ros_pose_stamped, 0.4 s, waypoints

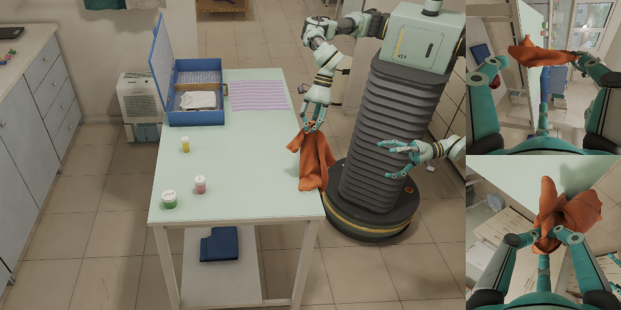R 728 -187 1070, 47 4 -88, -52 82 -24, 3, tips 0 -8 147, 11 5 147, -6 5 148. L 595 72 960, 57 -81 -14, 48 19 86, 120, tips 0 68 146, 59 -34 146, -59 -34 147. Base. Camera 1738 149 1855, -63 -41 -66, -54 84 -1
right_pose: {position: {x: 0.7280, y: -0.1866, z: 1.0701}, orientation: {x: -0.294, y: 0.925, z: -0.053, w: 0.236}}
right_gripper: {position: 0.0032}
right_thumb: {thumb_x: 0.0000, thumb_y: -0.0084, thumb_z: 0.1472}
right_index: {index_x: 0.0111, index_y: 0.0054, index_z: 0.1471}
right_middle: {middle_x: -0.0059, middle_y: 0.0054, middle_z: 0.1475}
left_pose: {position: {x: 0.5955, y: 0.0720, z: 0.9601}, orientation: {x: 0.637, y: 0.405, z: 0.028, w: 0.655}}
left_gripper: {position: 0.1202}
left_thumb: {thumb_x: 0.0000, thumb_y: 0.0681, thumb_z: 0.1463}
left_index: {index_x: 0.0586, index_y: -0.0337, index_z: 0.1465}
left_middle: {middle_x: -0.0593, middle_y: -0.0345, middle_z: 0.1467}
base: {forward: 0.0000, left: 0.0000, turn_left: 0.000}

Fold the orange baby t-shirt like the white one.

right_pose: {position: {x: 0.7209, y: -0.1857, z: 1.0700}, orientation: {x: -0.297, y: 0.924, z: -0.052, w: 0.235}}
right_gripper: {position: 0.0438}
right_thumb: {thumb_x: 0.0000, thumb_y: 0.0229, thumb_z: 0.1237}
right_index: {index_x: -0.0272, index_y: -0.0159, index_z: 0.1109}
right_middle: {middle_x: 0.0310, middle_y: -0.0173, middle_z: 0.1092}
left_pose: {position: {x: 0.5960, y: 0.0718, z: 0.9599}, orientation: {x: 0.637, y: 0.406, z: 0.028, w: 0.655}}
left_gripper: {position: 0.1204}
left_thumb: {thumb_x: 0.0000, thumb_y: 0.0684, thumb_z: 0.1461}
left_index: {index_x: 0.0586, index_y: -0.0336, index_z: 0.1464}
left_middle: {middle_x: -0.0589, middle_y: -0.0347, middle_z: 0.1462}
base: {forward: 0.0078, left: 0.0048, turn_left: -0.007}
